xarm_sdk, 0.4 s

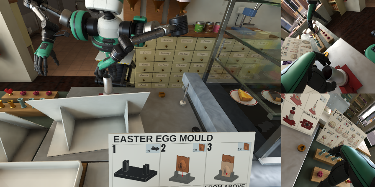R 457 -219 175, 0 0 -100, 100 0 0, 96, tips 15 -12 123, 21 106 124, 4 106 125, -13 107 122, -28 104 102. L 468 107 169, -1 2 -100, -12 99 2, 53, tips 15 -13 125, 24 -81 125, 6 -80 125, -10 -40 66, -21 -40 59. Base. Camera 1132 378 607, -79 -11 -60, -17 98 5
right.set_servo_cartesian([457.2, -219.5, 175.0, 180.0, -0.1, 90.0])
right.set_gripper_position(850)
right.move_thumb(14.9, -12.0, 123.1)
right.move_index(21.1, 105.6, 124.2)
right.move_middle(3.9, 106.3, 125.3)
right.move_ring(-12.5, 106.7, 121.6)
right.move_little(-28.1, 104.4, 102.2)
left.set_servo_cartesian([467.9, 107.4, 168.7, 178.9, -0.6, -173.2])
left.set_gripper_position(467)
left.move_thumb(14.7, -12.8, 124.7)
left.move_index(24.1, -80.5, 125.3)
left.move_middle(6.0, -80.5, 125.4)
left.move_ring(-10.1, -40.3, 65.7)
left.move_little(-21.3, -39.7, 58.5)
base.move(0.0, 0.0, 0.0)

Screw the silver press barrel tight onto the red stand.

right.set_servo_cartesian([457.3, -220.0, 175.5, 179.9, -0.1, 90.0])
left.set_servo_cartesian([466.1, 107.4, 168.5, 179.6, -0.1, -133.0])
left.set_gripper_position(465)
left.move_thumb(14.5, -12.9, 124.7)
left.move_index(24.1, -81.2, 125.3)
left.move_middle(6.0, -79.9, 125.4)
left.move_ring(-10.1, -40.4, 65.2)
left.move_little(-21.3, -38.7, 59.5)
base.move(-0.2, 0.0, 0.0)
